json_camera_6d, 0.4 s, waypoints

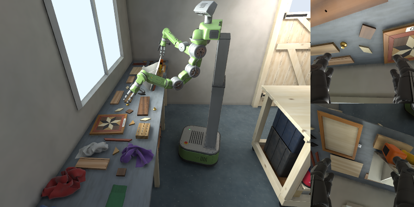R 68 -633 2265, -23 78 58, 19 62 -76, 126, tips 19 -74 146, 18 74 147, -18 74 147, -18 -74 147. L -221 -59 1596, -50 64 59, -32 50 -81, 126, tips 18 74 147, 18 -74 147, -18 -74 147, -18 74 147. Base. Camera 1729, -5 -86 -51
{"right": {"position": [0.068, -0.633, 2.265], "rotation": [0.953, 0.066, 0.296, 0.193, 0.620, -0.761], "gripper": 0.126, "thumb": [0.019, -0.074, 0.146], "index": [0.018, 0.074, 0.147], "middle": [-0.018, 0.074, 0.147], "ring": [-0.018, -0.074, 0.147]}, "left": {"position": [-0.221, -0.059, 1.596], "rotation": [0.806, 0.590, 0.041, -0.322, 0.496, -0.807], "gripper": 0.126, "thumb": [0.018, 0.074, 0.147], "index": [0.018, -0.074, 0.147], "middle": [-0.018, -0.074, 0.147], "ring": [-0.018, 0.074, 0.147]}, "base": [0.000, 0.000, 0.000]}

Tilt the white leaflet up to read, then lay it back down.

{"right": {"position": [0.044, -0.628, 2.257], "rotation": [0.959, 0.039, 0.279, 0.198, 0.613, -0.765], "gripper": 0.126, "thumb": [0.019, -0.074, 0.146], "index": [0.018, 0.074, 0.147], "middle": [-0.018, 0.075, 0.146], "ring": [-0.018, -0.074, 0.147]}, "left": {"position": [-0.221, -0.059, 1.597], "rotation": [0.806, 0.590, 0.041, -0.322, 0.496, -0.806], "gripper": 0.126, "thumb": [0.018, 0.074, 0.147], "index": [0.018, -0.074, 0.147], "middle": [-0.018, -0.074, 0.147], "ring": [-0.018, 0.074, 0.147]}, "base": [0.000, 0.000, 0.000]}
